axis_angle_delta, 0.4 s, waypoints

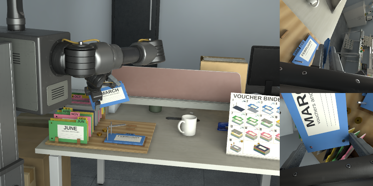R 532 -20 963, 59 41 -70, -42 -59 -69, 104. L 656 -86 1016, -4 -84 -54, -59 -41 70, 14. Base. Camera -981 -974 1489, 87 41 -27, 43 -90 3

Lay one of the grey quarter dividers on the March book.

right position: 0.2 -0.9 -0.6; rotation: -0.26 0.81 -0.52 5.7; gripper: 9.5
left position: -0.7 5.9 1.9; rotation: 0.75 -0.50 -0.44 5.8
base: 0.0 0.0 0.0
